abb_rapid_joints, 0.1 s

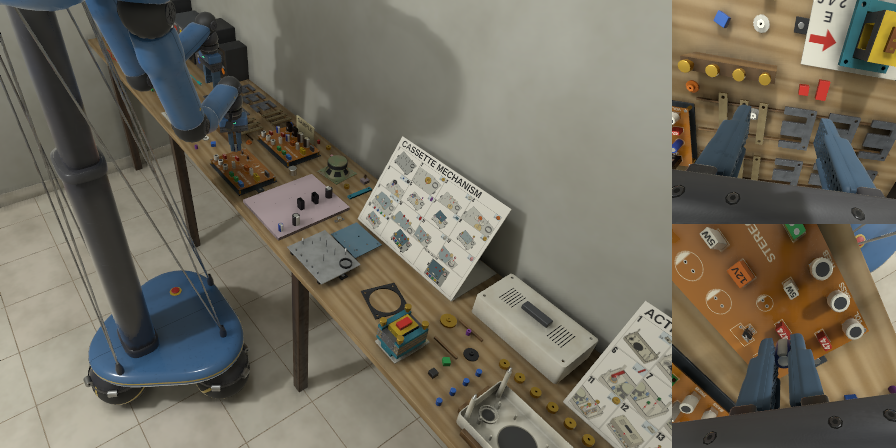R joints -45 14 76 0 -89 -23, 390 93 68, 0 0 -100, -93 37 0, 14. L joints 23 8 103 0 -111 -23, 446 369 180, 0 0 -100, 0 100 0, 60. Torso joints 845. Base. Camera -253 -1360 1068, 46 60 -65, 82 -58 4
T_ROB_R: MoveAbsJ [-45.1,13.5,75.7,-0.3,-89.3,-23.0], vmax, fine, tool0;
T_ROB_R: g_MoveTo 14.2;
T_ROB_L: MoveAbsJ [22.8,8.1,103.1,-0.1,-111.4,-23.0], vmax, fine, tool0;
T_ROB_L: g_MoveTo 59.6;
Set_torso [845.0];
Set_base [0.0,0.0,0.0];

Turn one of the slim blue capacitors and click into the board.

T_ROB_R: MoveAbsJ [-47.3,17.0,70.6,-0.1,-87.7,-39.0], vmax, fine, tool0;
T_ROB_R: g_MoveTo 0.0;
Set_base [0.0,0.1,0.0];
